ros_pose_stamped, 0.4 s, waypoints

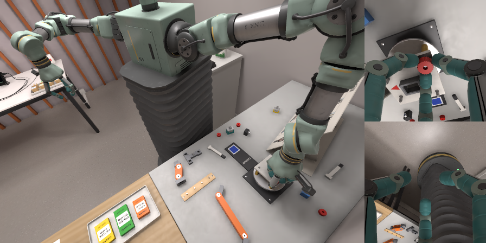R 397 -335 314, 0 0 -100, -100 0 0, 44, tips 0 -30 146, 26 15 146, -26 15 146. L 115 600 114, 3 0 -100, 100 -7 3, 21, tips 0 19 146, 16 -10 146, -16 -9 146. Base. Camera 469 580 725, -44 -53 -72, -66 74 -14
right_pose: {position: {x: 0.3973, y: -0.3346, z: 0.3143}, orientation: {x: -0.706, y: 0.708, z: -0.001, w: 0.000}}
right_gripper: {position: 0.0441}
right_thumb: {thumb_x: 0.0000, thumb_y: -0.0299, thumb_z: 0.1463}
right_index: {index_x: 0.0260, index_y: 0.0152, index_z: 0.1462}
right_middle: {middle_x: -0.0259, middle_y: 0.0153, middle_z: 0.1462}
left_pose: {position: {x: 0.1150, y: 0.6001, z: 0.1135}, orientation: {x: 0.733, y: 0.680, z: 0.012, w: 0.011}}
left_gripper: {position: 0.0212}
left_thumb: {thumb_x: 0.0000, thumb_y: 0.0187, thumb_z: 0.1459}
left_index: {index_x: 0.0157, index_y: -0.0100, index_z: 0.1460}
left_middle: {middle_x: -0.0164, middle_y: -0.0085, middle_z: 0.1460}
base: {forward: 0.0000, left: 0.0000, turn_left: 0.000}

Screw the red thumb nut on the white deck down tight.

right_pose: {position: {x: 0.3975, y: -0.3342, z: 0.3144}, orientation: {x: -0.706, y: 0.708, z: -0.001, w: 0.001}}
right_gripper: {position: 0.0442}
right_thumb: {thumb_x: 0.0000, thumb_y: -0.0306, thumb_z: 0.1459}
right_index: {index_x: 0.0262, index_y: 0.0155, index_z: 0.1463}
right_middle: {middle_x: -0.0262, middle_y: 0.0155, middle_z: 0.1463}
left_pose: {position: {x: 0.1160, y: 0.6010, z: 0.1265}, orientation: {x: 0.734, y: 0.679, z: 0.002, w: 0.004}}
left_gripper: {position: 0.0232}
left_thumb: {thumb_x: 0.0000, thumb_y: 0.0199, thumb_z: 0.1459}
left_index: {index_x: 0.0169, index_y: -0.0103, index_z: 0.1460}
left_middle: {middle_x: -0.0175, middle_y: -0.0093, middle_z: 0.1460}
